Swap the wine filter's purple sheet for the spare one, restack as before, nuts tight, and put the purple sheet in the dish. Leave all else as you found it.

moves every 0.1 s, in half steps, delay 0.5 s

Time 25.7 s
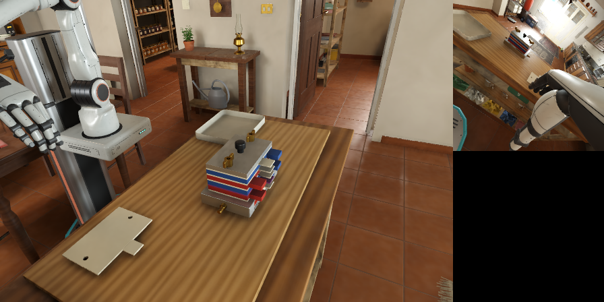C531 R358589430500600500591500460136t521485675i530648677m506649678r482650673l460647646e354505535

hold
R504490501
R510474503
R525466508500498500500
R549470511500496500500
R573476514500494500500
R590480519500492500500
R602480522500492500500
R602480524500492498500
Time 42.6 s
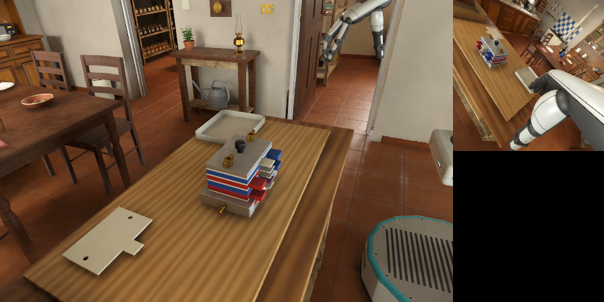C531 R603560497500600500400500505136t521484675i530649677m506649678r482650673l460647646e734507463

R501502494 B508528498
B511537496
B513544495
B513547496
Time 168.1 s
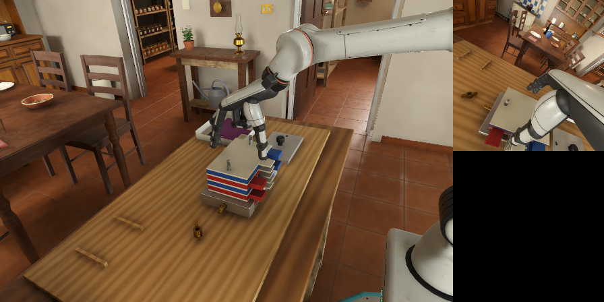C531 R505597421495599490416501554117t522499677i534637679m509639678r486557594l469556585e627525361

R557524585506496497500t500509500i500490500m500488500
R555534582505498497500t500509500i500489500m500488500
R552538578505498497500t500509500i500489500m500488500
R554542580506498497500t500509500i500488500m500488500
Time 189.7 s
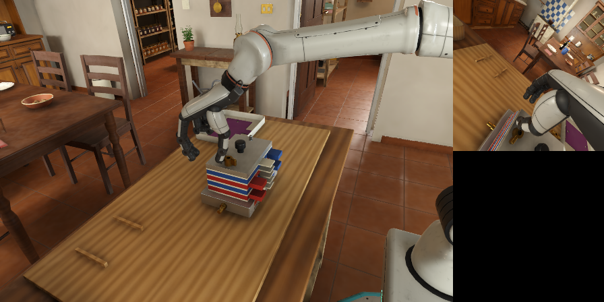C531 R482596411500600499406500534049t526531677i534602678m509602678r486557594l470555584e611527367

R459500462500518498500t502495500
R444500494500518498500
R448502525498518498500t504500500
R473500551498518500500t504503500
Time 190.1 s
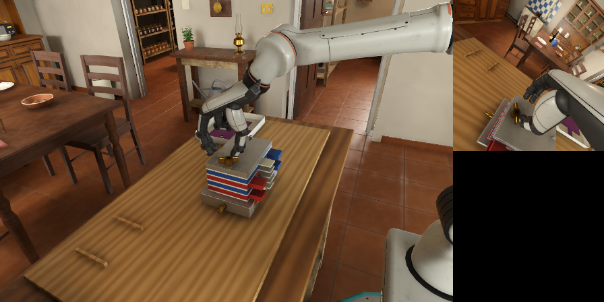C531 R494596410498600500413498549046t519535676i534602678m509602678r486557594l470555584e623525362

R503500565500518502500t503505500
R537498556502518502500t500507500
R560500536502518500500t495506499
R566498501502516500500t493502500
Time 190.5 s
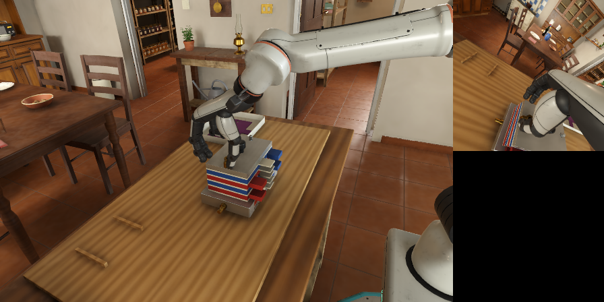C531 R487596405499600501419499559055t518526677i534602678m509602678r486557594l470555584e617526364

R560500472502516500500t493498500
R536500471t495495500
R512502487500502498500t498494500
Rt500494501
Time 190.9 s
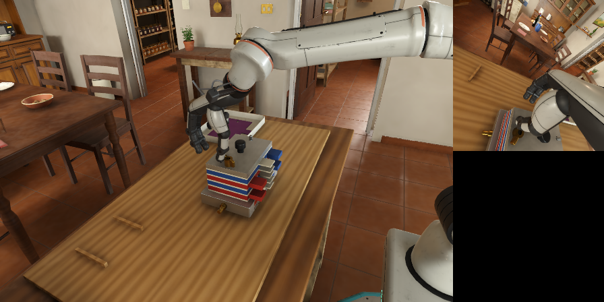C531 R487596417499600500430500571047t527533677i534602678m509602678r486557594l470555584e614526365

Rt501495501
Rt501495501
R502498498t502496501
R501498490t502497500
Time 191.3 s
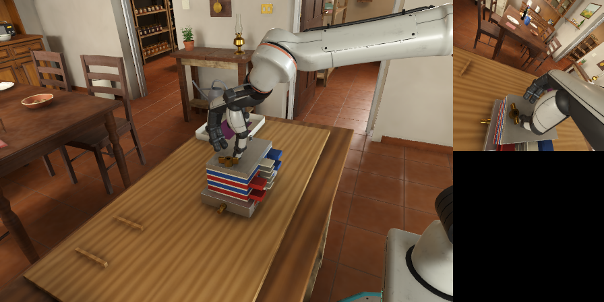C531 R497596414498600501437498578046t519535676i534602678m509602678r486557594l470555584e622525363

R501498480t503497500
R499498476t503498500
R495498475
R489500478t504499500
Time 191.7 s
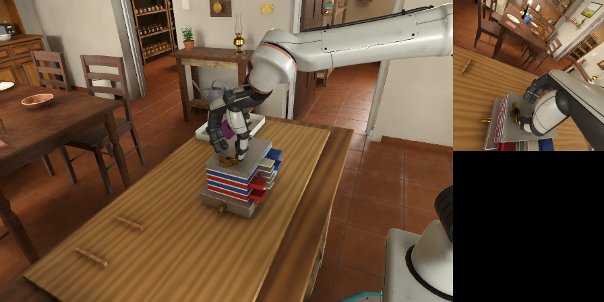C531 R497597414499600500437499577050t519531677i534602678m509602678r486557594l470555584e621525363

R486500482
R490498486
Rt505501501
hold
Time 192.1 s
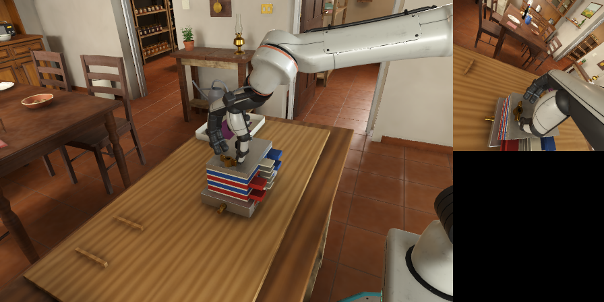C531 R496596410499600500437499577051t519529676i534602678m509602678r486557594l470555584e622525362

Rt505504500
R500500502t505505500
R498500502500512500500t505506500
R494498501500526500500
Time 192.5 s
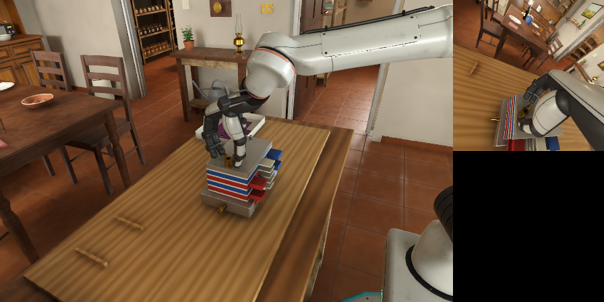C531 R494596407499600500436499577054t519527676i534602678m509602678r486557594l470555584e620525363

R492500501500532500500t504507499
R492500503500534500500t504508499
R491500505500534500500
R491498507500534500500t505509499
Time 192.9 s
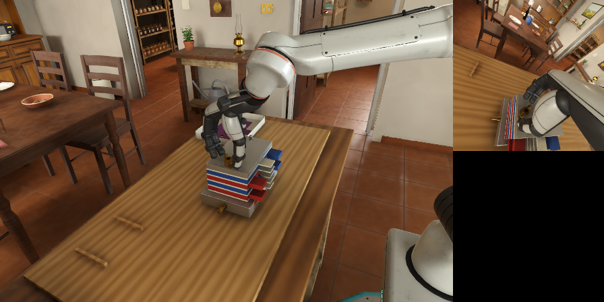C531 R494596406499600500439499579054t521527677i534602678m509602678r486557594l470555584e620525363

R493498509500536500500t506510499
R492498511502534500500t506510498
R492498513502534500500t507511498
R492500515500534500500t508512498
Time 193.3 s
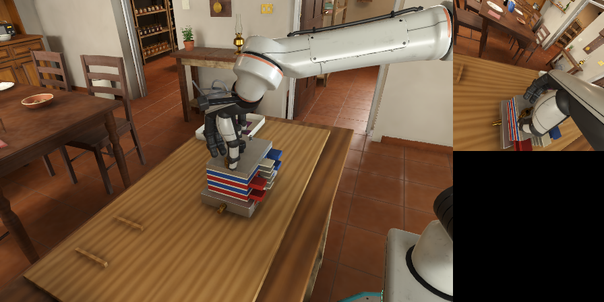C531 R493596406499600500457500590053t520527677i534602678m509602678r486557594l470555584e615526363

R494498513500524500500t509514498
Rt510515498
R497498510t511516498
Rt512517498
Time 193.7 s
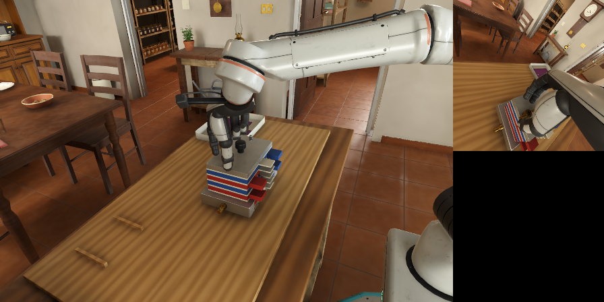C531 R492597407499600500485500599054t518526677i534602678m509602678r486557594l470555584e605527364

Rt512518498
R508496501t512519497
R519492491t512519497
R517478490t510518497
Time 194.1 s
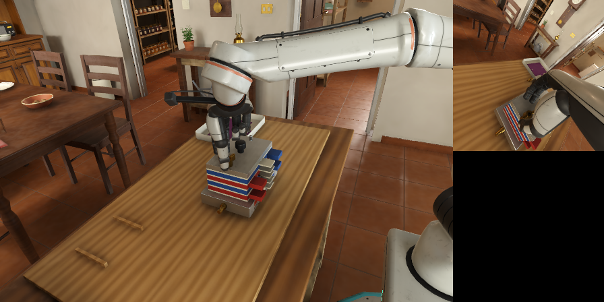C531 R492597408499600500494500600055t518526677i534602678m509602678r486557594l470555584e602528364

R508460499
R503446510t502509498
R502442514t496501501i500497500m500498500
R501454520500496498500t492494502i500494500m500495500
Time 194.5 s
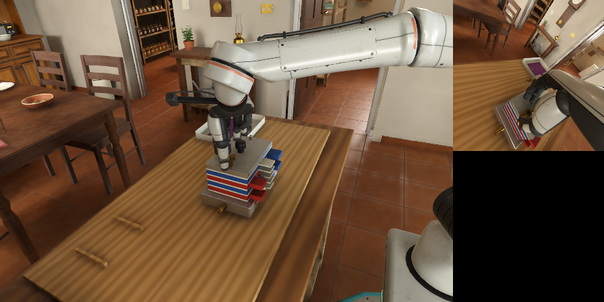C531 R494596406499600500494500600048t526533676i534602678m509602678r486557594l470555584e604528364

R500474526500490498500t492492502
R500494540500482500500t495498500i500497499m500498499r500500499
R503500555500474502500t498496501i500499500m500498500r500500499
R503508569500468502500r501500500
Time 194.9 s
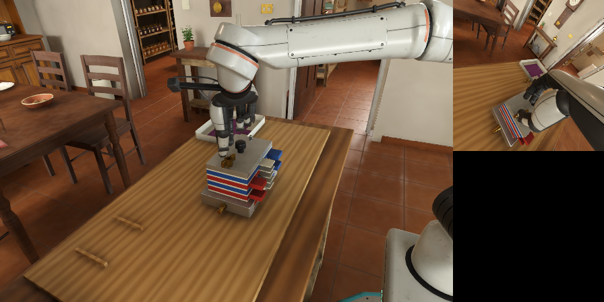C531 R495588407499600500495500600035t530545674i534602678m509602678r486557594l470555584e605527364

R501512579500466502500r500500501
R501512583502466502500
R501514583502466502500
R501516583502466502500
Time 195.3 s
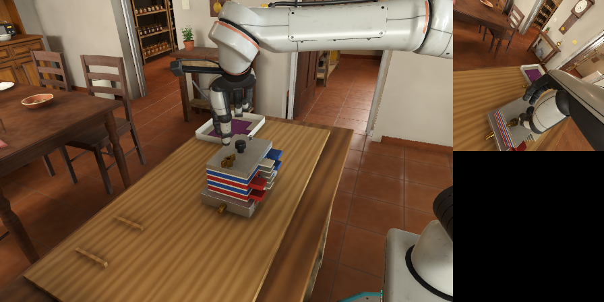C531 R494583414500600500485500599036t522539676i534596678m509597677r486557594l470555584e605527365

R500520587501466504500
R500524587501466504500
R501526583501466504500
R500536577501468504500
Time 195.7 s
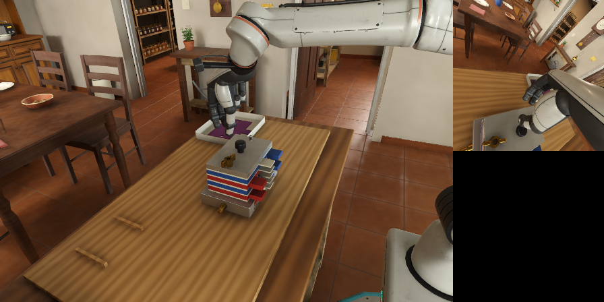C531 R494587433501600499456501590038t521537677i534596678m508596678r486557594l470555584e608527368

R501550569502474502500
R502568557504478503500
R501584549502480502500
R502590541502484502500
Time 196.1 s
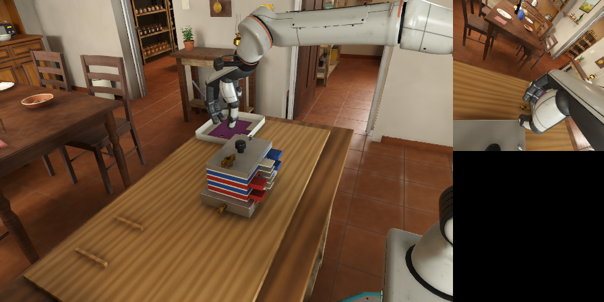C531 R493592452500600499434501575038t521537677i534596678m509596678r486557594l470555584e605528374

R503590539502484502500
R502568531502488502500
R501546520500492502500
R503524508
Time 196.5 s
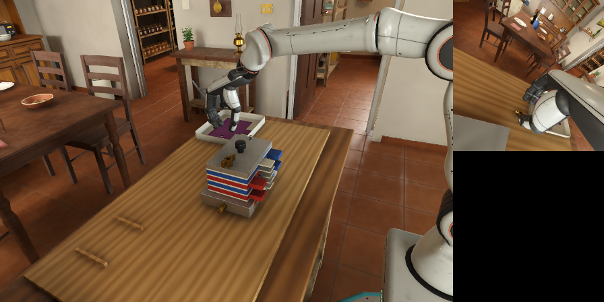C531 R493606465500600500421501561038t521537677i534596678m509596678r486557594l470555584e600531382

hold
R502500498502500502500
hold
R502498500
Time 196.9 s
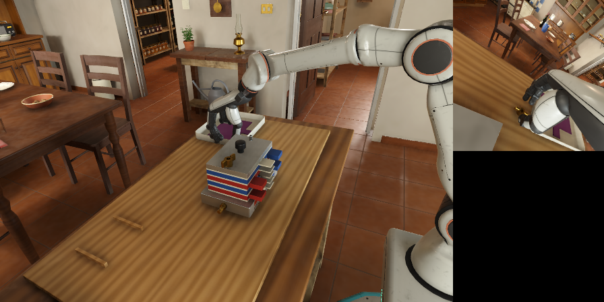C531 R493621471500600500416500554038t521537677i534596678m508596678r486557594l470555584e597534388

hold
hold
hold
R500496498
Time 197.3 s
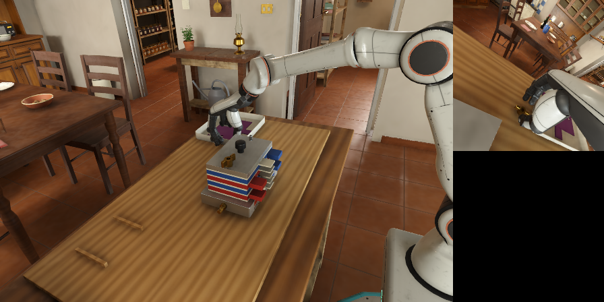C531 R493623472499600500415499553038t521537677i534596678m508596678r486557594l470555584e596535389

hold
R500498498
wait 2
R502508498
R504518499500500498500
R504522499
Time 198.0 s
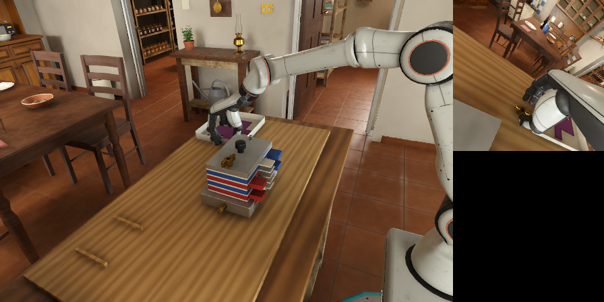C531 R492623472499600500415499553038t521537677i534596678m508596678r486557594l470555584e596535389

R502520498t500504500i500496500m500497500
R502520498t500509500i500490500m500491500
R502518498t500513500i500487500m500488500
Rt500508500i500495500m500492500
Rt500506499i499496499m500497499r500500499
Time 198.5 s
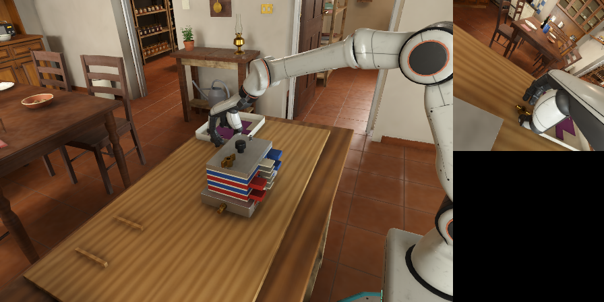C531 R493625472500600500415500553038t521537677i534596678m508596678r486557594l470555584e596535390

Rt501511496i499494497m500496497r500500496l500501497
R500498500t501516494i498491497m500493496l501500496
Rr500500496l501501496
Rm500492498r500500496l501501496
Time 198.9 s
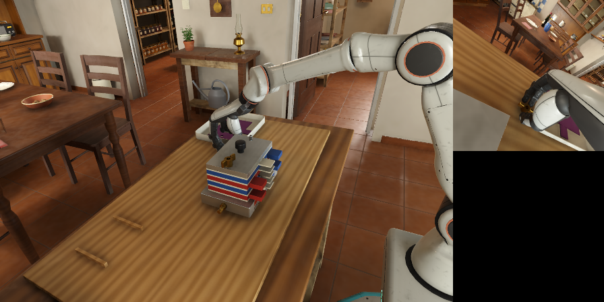C531 R493630472500600500415500553022t521545677i534587679m509588678r486557594l470555584e595535390

Rt501514496i499492498m500492497r500500496
Rr500501496l500501497
R502494498t501515495r500501496l500501497
R502478498t501516495r500501496l500501497
